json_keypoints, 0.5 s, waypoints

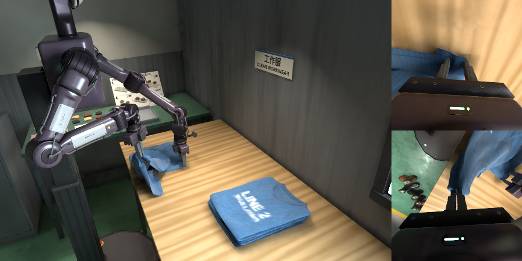R 234 -142 221, 8 0 -100, 75 65 6, 3. L 472 1 23, 0 0 -100, 5 -100 0, 33. Base. Camera 98 -1240 842, 31 84 -44, 92 -38 -6
{"right": {"points": [224.5, -141.7, 340.7, 225.7, -149.6, 220.4, 243.3, -134.3, 221.8]}, "left": {"points": [471.7, 1.9, 142.6, 473.0, -24.8, 22.7, 470.6, 27.7, 22.5]}, "base": [0.0, 0.0, 0.000]}

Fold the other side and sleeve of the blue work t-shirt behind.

{"right": {"points": [224.5, -141.3, 340.9, 226.4, -148.7, 220.7, 242.4, -134.8, 222.0]}, "left": {"points": [470.7, 3.4, 142.7, 472.2, -24.8, 22.8, 469.6, 30.7, 22.6]}}
